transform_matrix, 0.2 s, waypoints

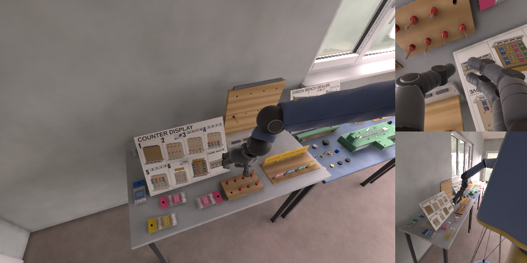R 601 -212 913, 36 12 -93, 13 98 17, 19, tips 0 -21 176, 15 20 178, -15 20 178. Base. Camera 137 -13 1601, 71 -5 -70, -8 -100 0
matrix: -0.924 0.125 0.360 0.601 0.179 0.977 0.118 -0.212 -0.337 0.174 -0.925 0.913; gripper: 0.019; thumb: 0.000 -0.021 0.176; index: 0.015 0.020 0.178; middle: -0.015 0.020 0.178
base: 0.000 0.000 0.000

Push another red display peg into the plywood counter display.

matrix: -0.971 0.213 0.107 0.570 0.218 0.975 0.036 -0.196 -0.097 0.058 -0.994 0.900; thumb: 0.000 -0.022 0.176
